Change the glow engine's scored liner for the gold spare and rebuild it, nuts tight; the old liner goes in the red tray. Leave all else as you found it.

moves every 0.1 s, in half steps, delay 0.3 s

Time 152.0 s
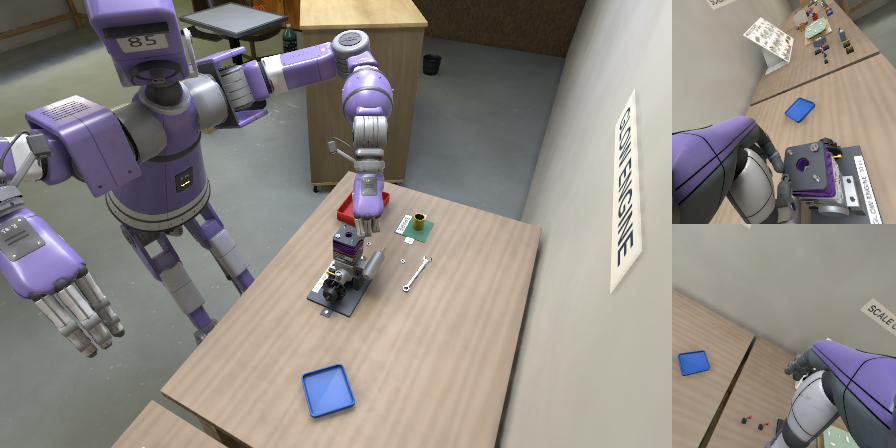C543 R419602324500600500579500438096t515488623i521606624m504606625r487607622e332576362 L510658415500600501523499597004t517467606i518439608m506457574r490460566e508600510

L497500496500612500500
L495502497500616500500
L496506499500614500500e487498387
L496504499500590500500
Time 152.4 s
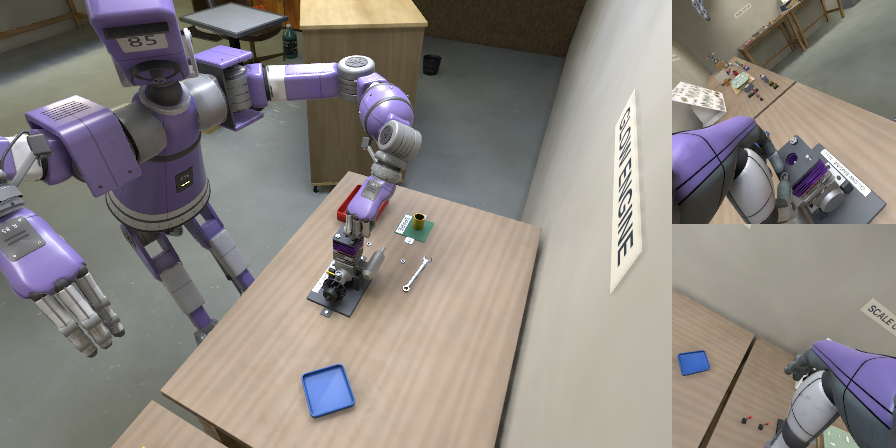C543 R419602324500600500579500438096t515488623i521606624m504606625r487607622e332575362 L510658415500600501578499563004t517467606i518439608m506457574r490460566e510608494

L500500498502546498500
hold
L502500502502502498500
hold
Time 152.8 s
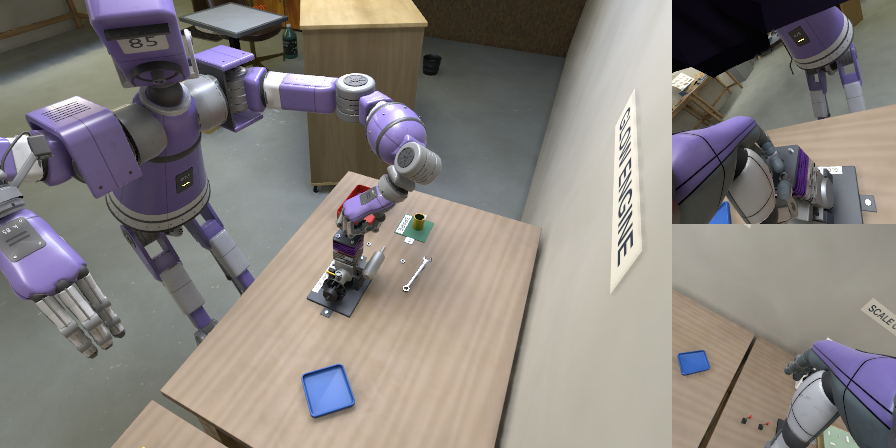C543 R419602324500600500579500438096t515488623i521606624m504606625r487607622e332576362 L509658414499600499600501498004t517467606i518439608m506457574r490460566e508608477

hold
L498502500500498500500t500495500i501505500
hold
L498500502500496500500i501506500
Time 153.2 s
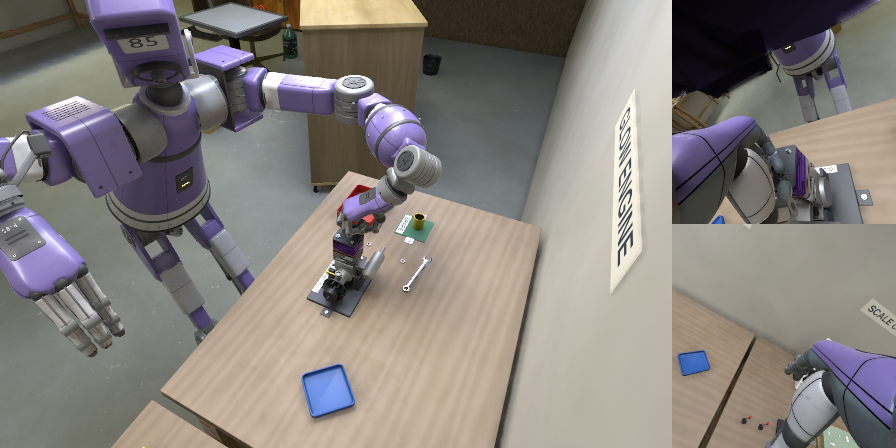C543 R419602324500600500579500438096t515488623i521606624m504606625r487607622e332576362 L509658414500600500600500496004t517467606i518439608m506457574r490460566e507608476

L498500500500494500500t500502499i500501499
L500500500500486500500t501499498i500503497m500500499r500500499
L502500500500468500500t501495497i501506496m500500497r500500497e506494529
L504500501500432498500t501493496i501507496
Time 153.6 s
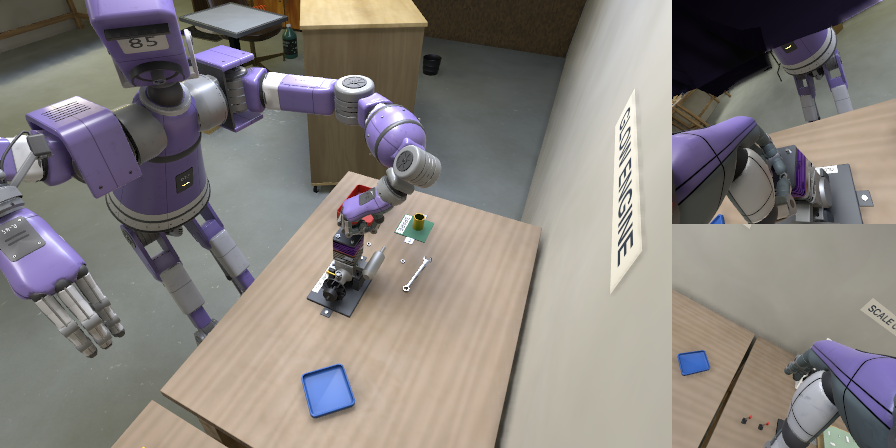C543 R419602324500600500579500438096t515488623i521606624m504606625r487607622e332576362 L509658414500600500600500498000t517464607i519443609m506456574r490460566e508608477

L504500501500400498500t501494497m500500497r500500497e513490597
L505500503500384500500t501493497i501507497m500500497r500500497
L504500501498380502500m500500497r500500497
L502500502498390500500i501508496m500500497r500500497e493474594
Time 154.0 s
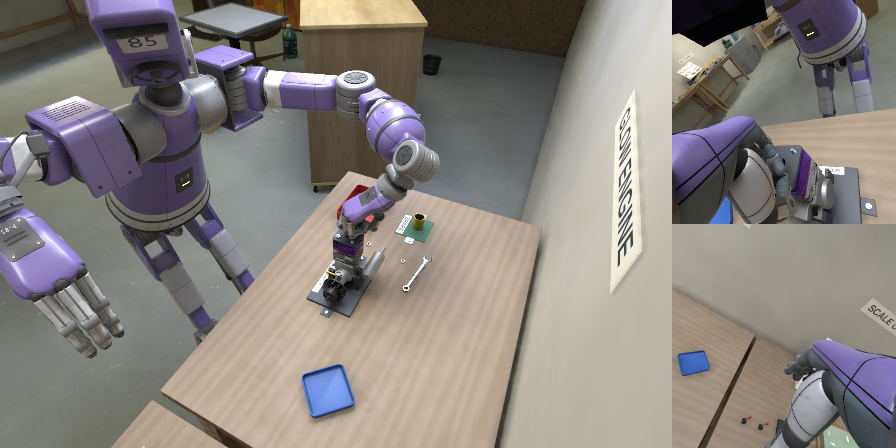C543 R419602324500600500579500438096t515488623i521606624m504606625r487607622e332576362 L509659414501600501595499533000t517464605i519444608m506456571r490460563e510606489

L502500502498402500500m500500497r500499497e489456568
L502500502498410500500
L500500502498416500500m500500497r500499498
L500500502498420500500
